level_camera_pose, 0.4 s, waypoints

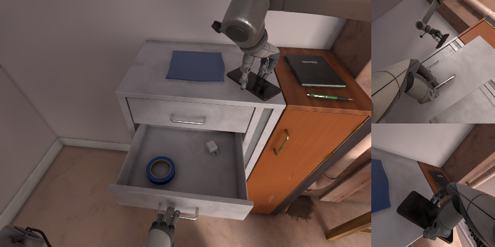R 210 337 499, 5 100 2, 83 -5 55, 71, tips 11 4 134, 26 92 136, 7 92 135, -11 47 60. L -38 624 180, 19 59 78, -13 81 -58, 5, tips 17 -41 134, 25 -63 135, 7 -61 135, -11 -47 60. Camera 685, 0 74 68, 100 0 0
R553584375505600502583495555071t500500500i500500500m500500500r500500500 L491656295519559578487581442005t500500500i500500500m500500500r500500500

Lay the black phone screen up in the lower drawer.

R534591345507600499576496565057t500518500i499491500m500492499r500499500 L490656295519559578487581442000t494485495i499507498m499507497r500501500
